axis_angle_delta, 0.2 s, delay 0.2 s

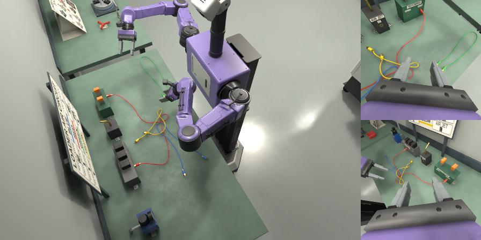R 411 -361 1169, 45 67 -59, 83 -56 -1, 56. L 315 -87 1027, 48 -52 -70, -73 -68 0, 51. Base. Camera 545 753 2155, -18 -49 -85, -90 43 -5

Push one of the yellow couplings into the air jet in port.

right position: 0.0 0.0 0.0
left position: 5.4 2.8 -2.1; rotation: -0.02 -0.07 1.00 17.9
base: 0.0 0.0 0.0
